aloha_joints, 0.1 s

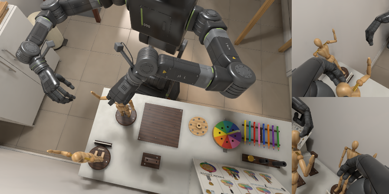R joints 73 54 -58 85 121 -57 -19, 536 -185 313, -6 57 -82, 68 62 38, 50, tips 15 14 125, 21 79 126, 4 80 125, -12 80 122, -27 82 109. L joints 109 33 -83 105 82 -71 66, 472 16 369, -6 -25 -97, -97 26 -1, 26, tips 15 -27 124, 24 -68 125, 6 -69 125, -10 -43 56, -22 -42 51. Torso joints 320. Base. Camera 645 222 1033, -30 -14 -94, -43 90 0
[1.898, 0.580, -1.457, 1.833, 1.436, -1.241, 1.158, 0.28, 0.015, -0.027, 0.124, 0.024, -0.068, 0.125, 0.006, -0.069, 0.125, -0.010, -0.043, 0.056, -0.022, -0.042, 0.051, 1.281, 0.947, -1.008, 1.490, 2.119, -0.993, -0.338, 0.52, 0.015, 0.014, 0.125, 0.021, 0.079, 0.126, 0.004, 0.080, 0.125, -0.012, 0.080, 0.122, -0.027, 0.082, 0.109, 0.320, 0.000, 0.000, 0.000]

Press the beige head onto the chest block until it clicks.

[1.898, 0.580, -1.457, 1.834, 1.436, -1.241, 1.158, 0.12, 0.015, -0.041, 0.121, 0.023, -0.062, 0.124, 0.006, -0.060, 0.122, -0.010, -0.043, 0.056, -0.021, -0.041, 0.051, 1.280, 0.947, -1.008, 1.490, 2.119, -0.993, -0.338, 0.52, 0.015, 0.014, 0.125, 0.021, 0.079, 0.126, 0.004, 0.080, 0.126, -0.012, 0.080, 0.122, -0.027, 0.082, 0.109, 0.320, 0.000, 0.000, 0.000]
